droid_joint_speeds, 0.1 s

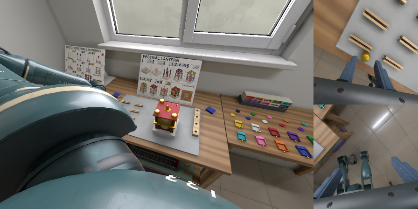R joints 144 48 -113 110 -52 96 -123, 361 -208 382, 0 0 -100, 0 -100 0, 110. L joints 51 122 -94 121 -91 48 49, 156 528 55, 0 0 -100, 77 -64 0, 38. Torso joints 336. Base. Head 48 42. Camera 85 62 531, 49 56 -67, 75 -66 0

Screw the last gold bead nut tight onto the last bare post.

[0.00, 0.00, 0.00, 0.00, 0.00, 0.00, 0.00, 0.00, -0.06, -0.25, -0.20, -0.16, -0.17, -0.24, 0.13, 0.65, 0.000, 0.000, 0.000, 0.00, 0.00, 0.00]
